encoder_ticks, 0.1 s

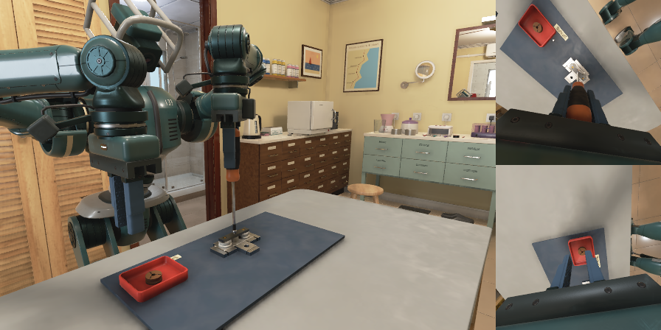R joints 107 45 -100 85 -78 93 -53, 518 -263 124, 0 0 -100, -100 -2 0, 26. L joints 118 -4 -110 58 -55 88 92, 507 -53 181, 1 -1 -100, -58 81 -1, 29. Torso joints 331. Base. Camera 905 -434 279, -67 72 -19, 73 68 0
3265,2563,909,3012,1159,3108,1450,26,3392,2003,799,2706,1417,3046,3094,29,331,0,0,2048

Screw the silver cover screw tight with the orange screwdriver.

3266,2562,909,3010,1159,3109,1449,26,3369,2014,836,2713,1376,3062,2766,0,331,0,0,2048
